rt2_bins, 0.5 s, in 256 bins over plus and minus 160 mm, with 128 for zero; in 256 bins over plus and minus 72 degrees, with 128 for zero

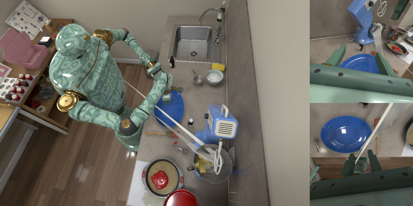R 471 -33 1242, 1 -1 -100, 24 -97 1, 33. L 402 179 1167, 76 -62 -21, -63 -78 0, 77. Base. Camera 594 -499 2130, -19 43 -88, 97 20 -12

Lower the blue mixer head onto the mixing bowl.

0 128 128 128 128 128 128 178 128 128 128 128 128 128 78 132 122 128
